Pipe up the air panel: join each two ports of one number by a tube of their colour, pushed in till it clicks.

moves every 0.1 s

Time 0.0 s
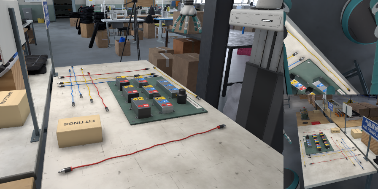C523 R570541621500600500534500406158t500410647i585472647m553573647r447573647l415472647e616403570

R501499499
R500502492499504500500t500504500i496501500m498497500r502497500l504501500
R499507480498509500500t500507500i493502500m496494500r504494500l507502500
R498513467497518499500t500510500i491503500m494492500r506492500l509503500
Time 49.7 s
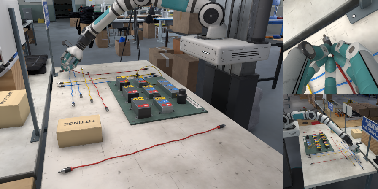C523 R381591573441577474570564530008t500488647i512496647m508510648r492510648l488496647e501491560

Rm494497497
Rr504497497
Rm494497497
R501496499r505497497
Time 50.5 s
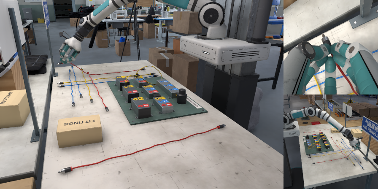C523 R381575572444580478570559539007t500488647i512496647m507509647r493509647l489496647e503483557

R520445488512492494500r506496497
R534456480514491493500m493496497
R546473472515489492500
R553489468515488491500r506496497
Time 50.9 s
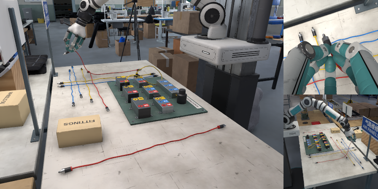C523 R397560563455589489568542561007t500488647i512496647m507509647r493509647l489496647e512461549

R556497466515487490500m492497496
R556499465515487489500
R556500465515486488500r507496496
R556500466514485487500
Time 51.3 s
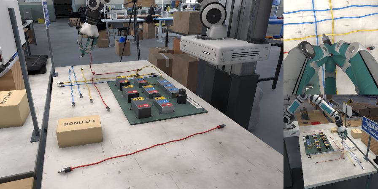C523 R422560549471596503557516580007t500488647i512496647m507509647r493509647l489496647e524446539

R557500466513485487500
R556500466513486487500
R556501467512487486500r507497496
R556501467510487486500
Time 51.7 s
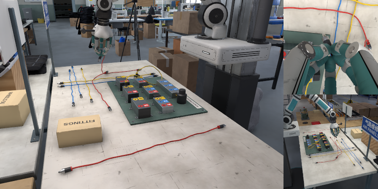C523 R447560535487598517540490591007t500488647i512496647m507508647r493509647l489496647e535437530

R556503467509487487500r508497496
R555508468508488487500
R546523473507490488500
R535537479505492490500m492497495
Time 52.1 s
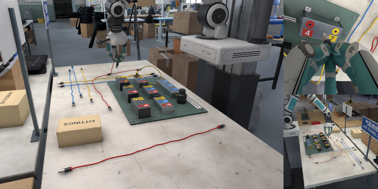C523 R469567523500596528520473594007t500488647i512496647m507508647r493509647l489496647e541435522

R520539488503494492500
R508530496502496495500
R502516500
R501504501m491497496
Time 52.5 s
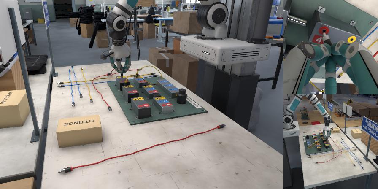C523 R472578521504595531514469594007t500488647i512496647m507509646r494509646l489496647e533440518

Rr508496496
Rm490497496
hold
hold
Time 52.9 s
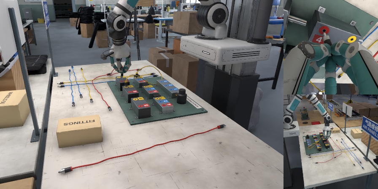C523 R472578521504595530514469594007t500488647i512496647m507509647r493509647l489496647e533440518

R500500502
hold
Rr509496496
hold
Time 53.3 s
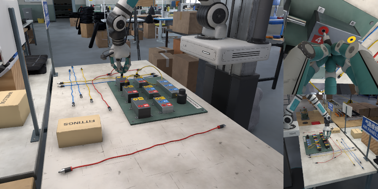C523 R472578521504595530514469594007t500488647i512496647m507509647r493509647l489496647e533440518

hold
R501502500
R500504500m490497495
R501504501
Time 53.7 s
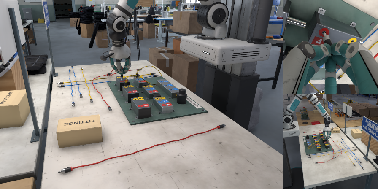C523 R472579521504595530514469594006t500488647i512496647m507509647r493509647l489496647e532440518

R502503502
R503502503
R503502503m489497495
R502503503
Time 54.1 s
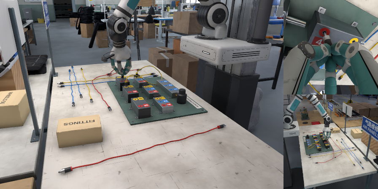C523 R473581522504595530514469594006t500488647i512496647m507509647r494509647l489496647e532441518

R502503503
R501503501r509496495
R500503499
R499501497r509496495
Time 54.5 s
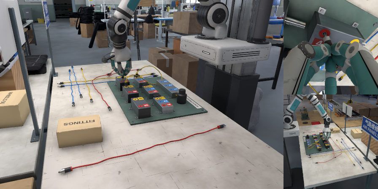C523 R473582522504595531514469594007t500488647i512496647m506509647r493509647l488496647e531441518

R499499495
R500500496
hold
hold
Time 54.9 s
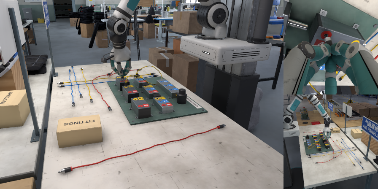C523 R473582521504595531514469594007t500488647i512496647m506509647r493509647l488496647e531441517

hold
R500501500498500500500
R499500499496500500500r510495495
R499500499494500501500
